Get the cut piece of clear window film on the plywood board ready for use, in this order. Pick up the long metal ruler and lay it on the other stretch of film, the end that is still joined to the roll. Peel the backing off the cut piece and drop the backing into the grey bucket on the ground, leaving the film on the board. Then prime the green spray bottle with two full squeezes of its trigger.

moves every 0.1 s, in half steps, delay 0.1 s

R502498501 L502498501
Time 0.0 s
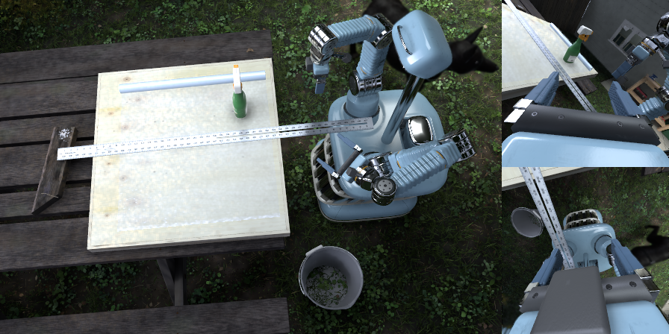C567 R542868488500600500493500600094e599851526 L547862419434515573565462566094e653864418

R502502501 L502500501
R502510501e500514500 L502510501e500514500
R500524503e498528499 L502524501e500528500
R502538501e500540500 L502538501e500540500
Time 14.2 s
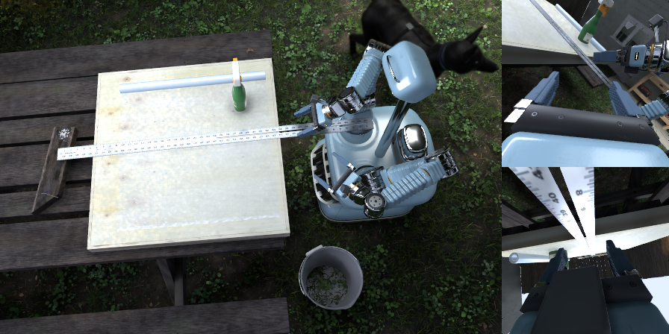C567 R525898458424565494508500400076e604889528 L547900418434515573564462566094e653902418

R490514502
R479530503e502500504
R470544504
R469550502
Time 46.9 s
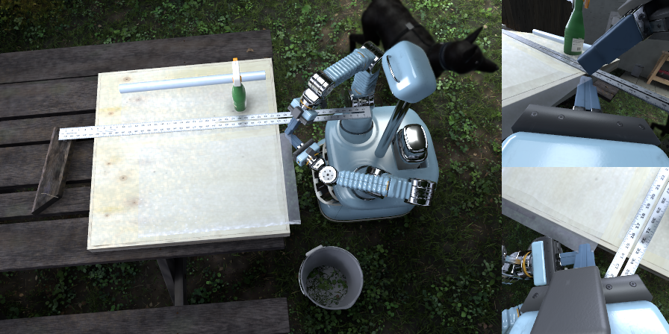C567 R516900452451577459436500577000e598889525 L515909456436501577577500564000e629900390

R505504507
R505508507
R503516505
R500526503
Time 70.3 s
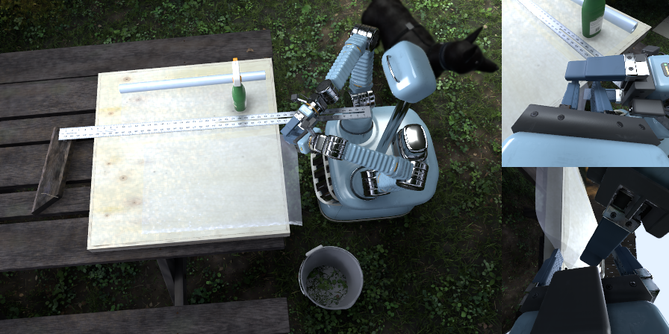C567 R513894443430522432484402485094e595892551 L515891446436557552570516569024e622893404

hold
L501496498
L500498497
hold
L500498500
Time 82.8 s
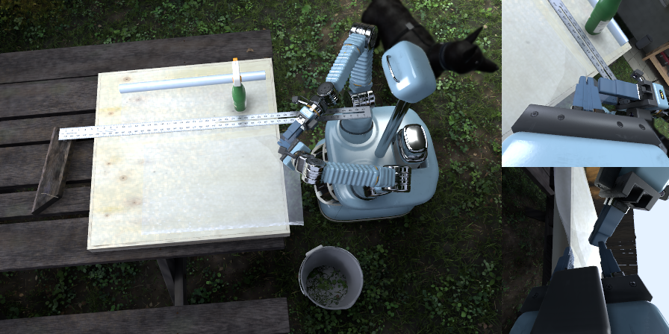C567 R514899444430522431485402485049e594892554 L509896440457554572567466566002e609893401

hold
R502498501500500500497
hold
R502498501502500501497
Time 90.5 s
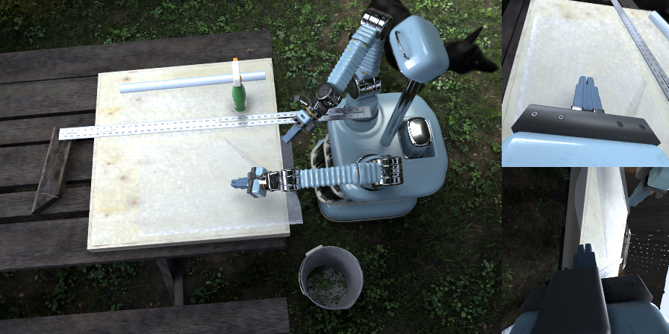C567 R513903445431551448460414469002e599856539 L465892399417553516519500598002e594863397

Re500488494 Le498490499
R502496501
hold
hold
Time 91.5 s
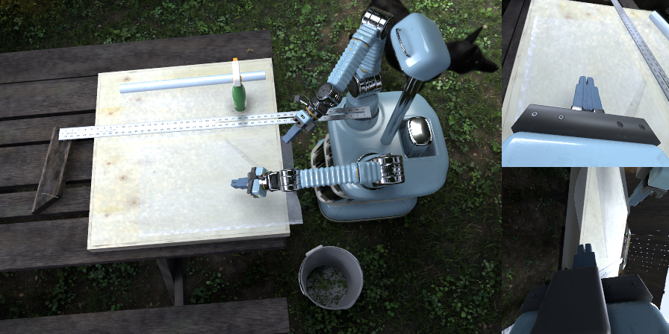C567 R513903445431551448460414469002e599855539 L465891398417553515518501598002e593862396

R519496506501500498500 L457494461485498508500
R520496507 L447490454484496510500
R523496507501500498500 L444490455482496511500
R522496505 L444490452482496511500
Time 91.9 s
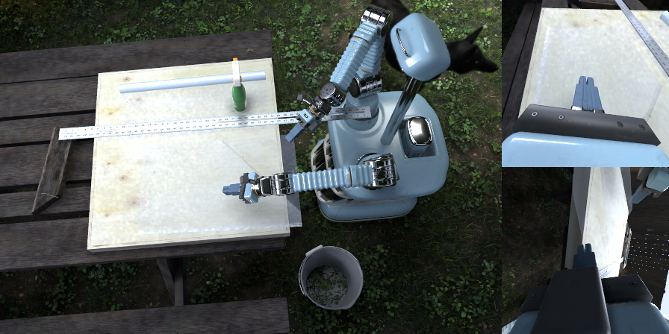C567 R517903446431551449459414469002e598855543 L455890390414550508516511598002e584865395

R522496505501500498500 L444490452482496511500
R522496505 L444490452482496511500
R523496507 L443490453481496510500
R525496505501500498500 L444488452481496510500
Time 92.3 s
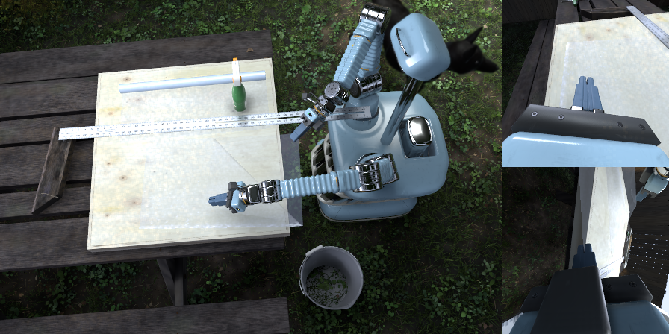C567 R521902447431552449458415469002e597856547 L443889379410544501513525596002e573870393

R523496507 L444488452482496511500
R523496507500502497500 L444488452482496511500
R522496505 L445490453482496511500
R522496505501500498500 L447488454482496511500
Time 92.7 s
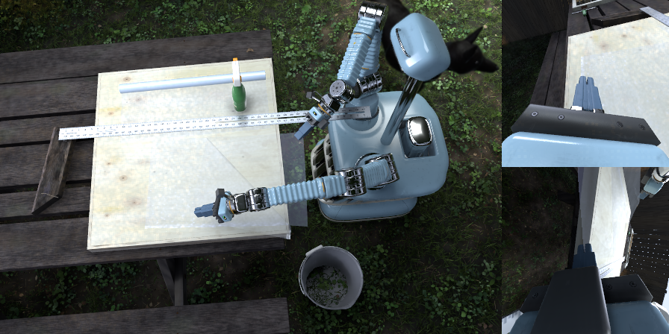C567 R525902448432553450457415469002e596857550 L431888369408538494509537592002e561879392

R522496505 L450490457484496510500
R517496504501500498500 L461490469488496508500
R512496505 L474492481492498506500
L489492491
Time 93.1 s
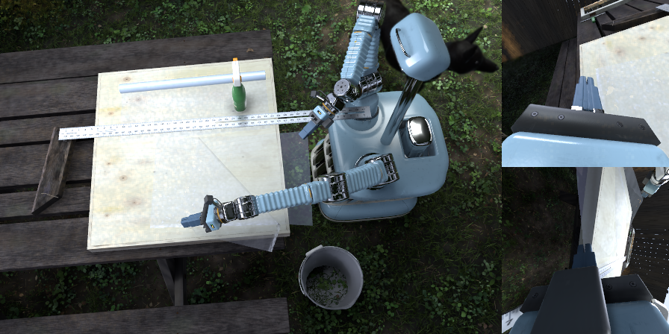C567 R529902448432554451456416468002e595857552 L422887361406532488504546589002e550888392

R504498501
hold
hold
hold
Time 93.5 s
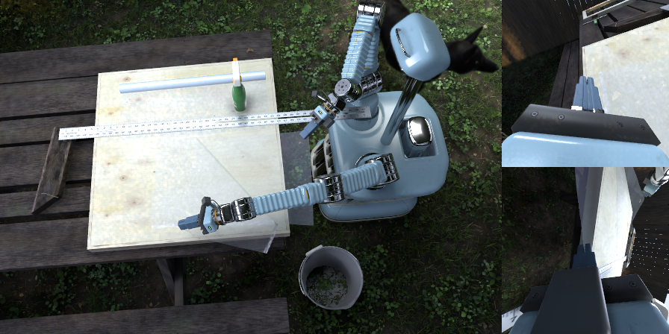C567 R529902448432555451456416468002e595857552 L421887360406531488504547588002e549889392

hold
hold
hold
R502498504500500500523
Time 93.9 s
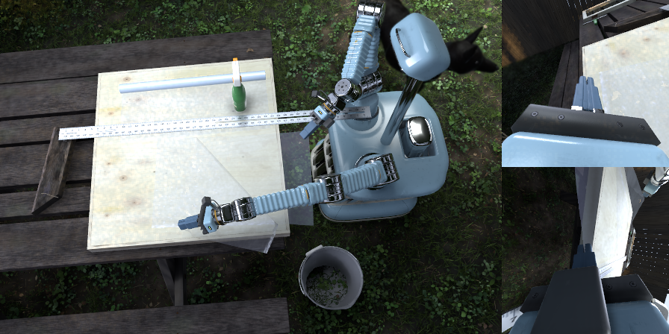C567 R529902448432555451456416468002e595857552 L421887361406531488504547588002e549889392

hold
R502496501
hold
hold
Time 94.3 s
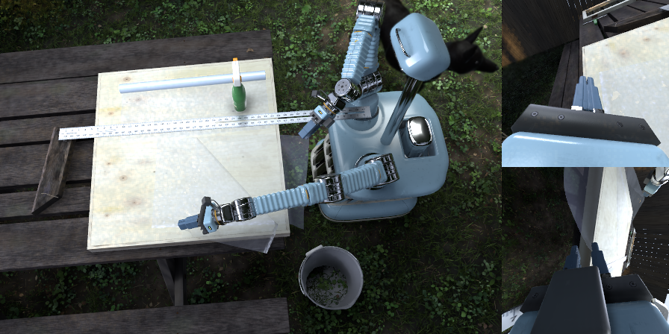C567 R529902448432555451456416468025e595857552 L421887361406531488504547588002e549889392

hold
R505496504
R511494509
R519490514500500500504
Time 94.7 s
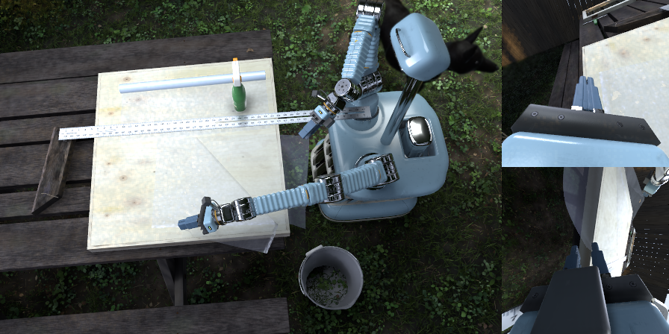C567 R530902449432555451456416468025e595858553 L421887360406531488504547588002e550889392

R532484525e489512538
R538476530500500500506e489516543
R533462529
R519452514502500501505
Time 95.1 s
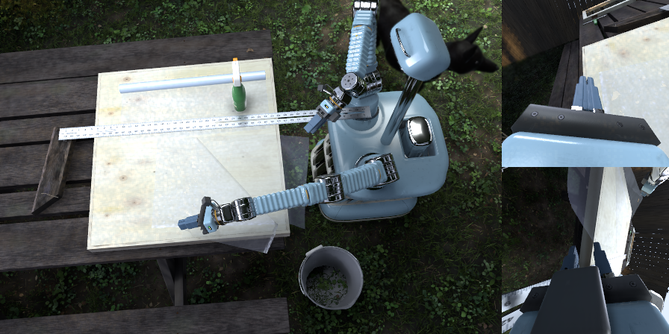C567 R536897454432555450456416468032e592861561 L421887361406531488504547588002e549889392

R490446494506496502500
R463454476512490505506
R443476464522480508500
R435496462532474512505
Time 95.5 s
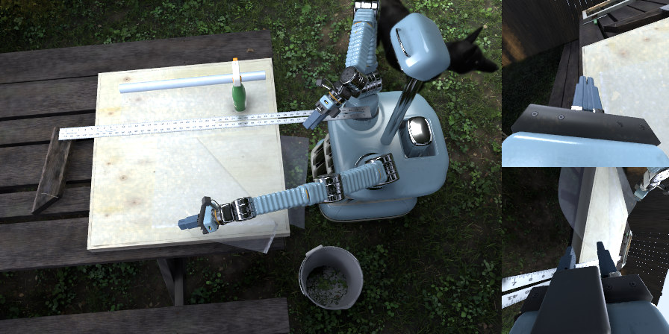C567 R530889450434557451461418457043e594858555 L421887361406531488504547588002e549889392

R428506461537470516500
R426506460538466517506
R425506459540466518500
R426508460541466517506
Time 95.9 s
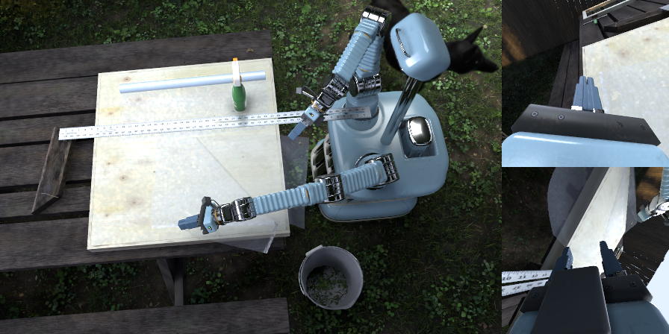C567 R515891441439563453482431430054e597854535 L421887360406531488504547588002e550889392

R428510461541466517500
R426508463539464516505
R425508462539464516500
R425508462539466516506
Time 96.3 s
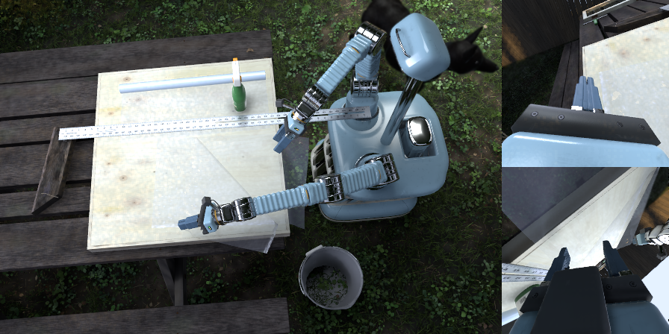C567 R502893434442569457505450413065e591855522 L421887360406531488504547588002e550889392

R426508460540466518500
R425508462540466518506
R426508463538466517500e430546422
R429508466535470514503e432552426
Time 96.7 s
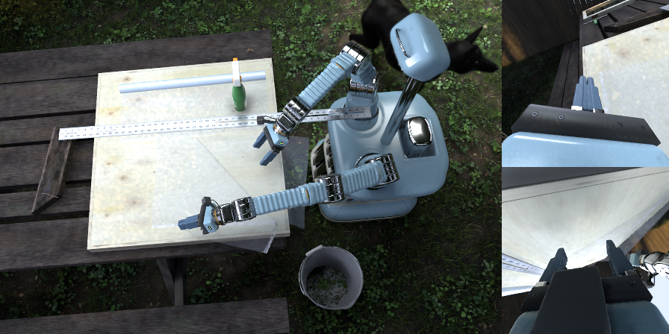C567 R485895425444575465533482408077e574863502 L421887360406531488504547588002e550889392

R437512466529474512500e434558433
R443518472521482510500
R453528475510488506500
R463534481505496504500
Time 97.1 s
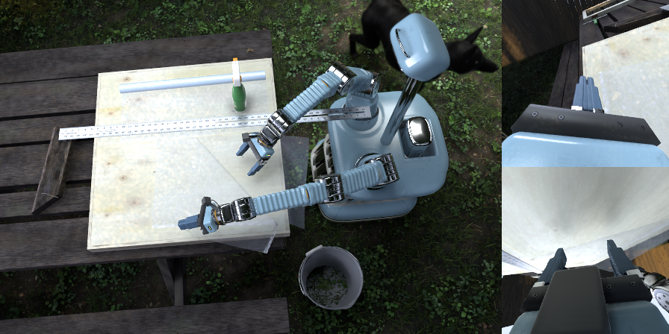C567 R472900418444577469547499412080e562875491 L421887360406531488504547588002e550889392

R472532486
R481526491
R490518497
R500512500
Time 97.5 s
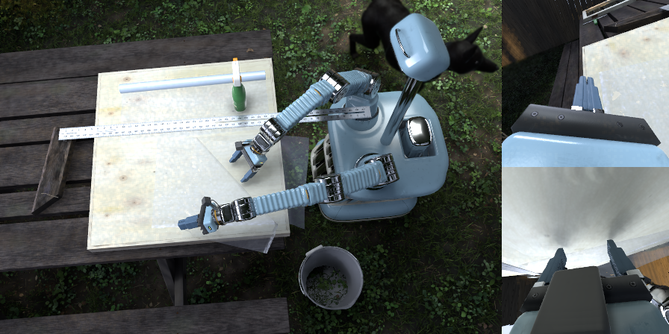C567 R468906416443577470547500412080e558878488 L421887360406531488504547588002e550889392

hold
hold
hold
hold
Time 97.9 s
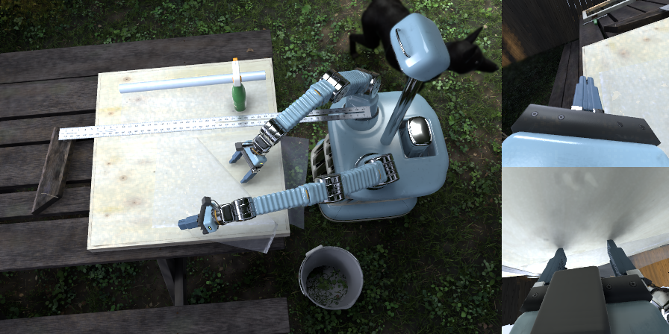C567 R468907416443576469547500412080e559878488 L421887360406531488504547588002e550889392

hold
hold
hold
hold
hold
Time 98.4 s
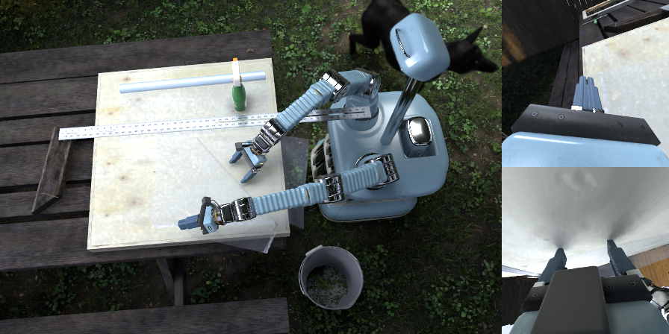C567 R468907416443576469547500412080e559878488 L421886360406531488504547588002e550889392

hold
R502502501
R502504501
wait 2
L505486504499498502500
L506472505498498506500
L512450508497498510500
L516432509498496514500
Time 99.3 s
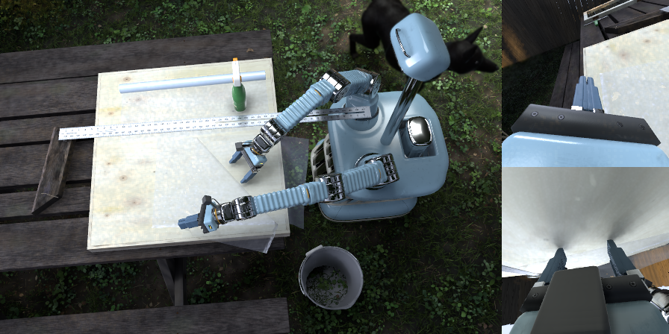C567 R468907416443576469547500412080e559878488 L421884361405529487502548588002e551887393

L519414511497496519500
L519408514496496520500
L521410513496496520500
L522408514496496520500
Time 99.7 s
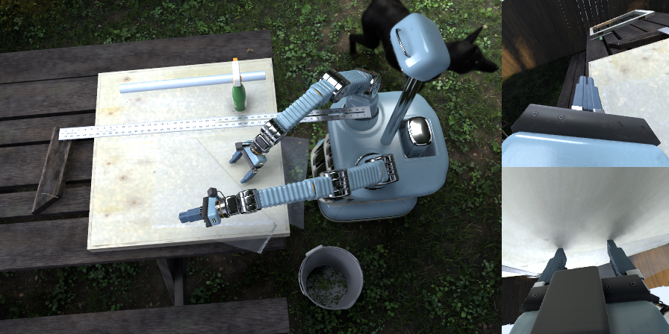C567 R468907416443576469547500412079e559878488 L425867363403516484494550587002e556881395

L522412514496496520500
L524408515496496520500
L527410515497496519500
L531412513497498519500
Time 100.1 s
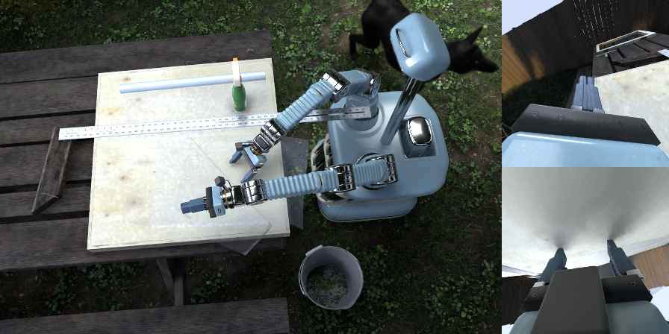C567 R468907416443576469547500412080e559878488 L429849365402502481484550585002e559877398

L534414516497498519500
L537414519497498519500
L537416521496500517500
L538416517496500517500
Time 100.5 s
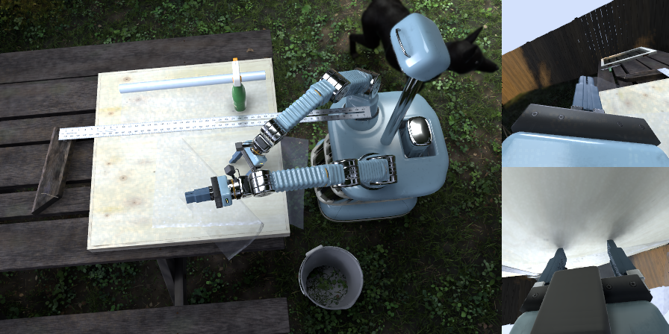C567 R468907416443576469547500412080e559878488 L436833369403490479477549584002e563873401

L538418517496500517500
L541416520497500516500
L544418519497500516500
L545420518497502516500
